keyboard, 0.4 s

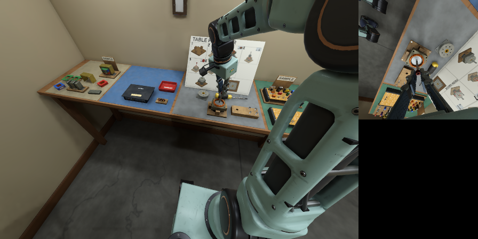R 215 380 493, 30 94 18, -53 0 85, 14. Base. Camera 522, 0 78 63, 100 0 0

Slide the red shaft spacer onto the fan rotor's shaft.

> f6 s1 x14
